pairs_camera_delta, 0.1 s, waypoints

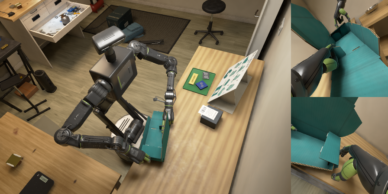R -21 375 1243, 21 53 82, 89 25 -39, 72, tips 15 4 125, 23 90 125, 7 90 125, -10 41 66, -21 39 59. L 145 210 1439, 3 86 51, 17 -51 84, 0, tips 22 -86 80, 30 -140 101, 6 -40 64, -10 -38 58, -22 -38 54. Base. Camera 2138, -11 -60 -79

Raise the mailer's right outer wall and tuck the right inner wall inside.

R: position x=+5 y=-8 z=+6 rotation rx=+1.0 ry=+5.4 rz=+7.1 grip=-1 thumb thumb_x=+0 thumb_y=+1 thumb_z=+0 index index_x=+0 index_y=-1 index_z=+0 middle middle_x=+0 middle_y=-1 middle_z=+1 little little_x=+0 little_y=+1 little_z=-1 | L: position x=+3 y=+5 z=+10 rotation rx=+1.4 ry=-0.2 rz=-0.3 thumb thumb_x=+1 thumb_y=-1 thumb_z=-1 index index_x=-1 index_y=+7 index_z=+7 middle middle_x=+0 middle_y=+1 middle_z=+0 ring ring_x=+0 ring_y=+0 ring_z=+0 little little_x=+0 little_y=+0 little_z=+0 | base forward=+0 left=+0 turn_left=+0.0
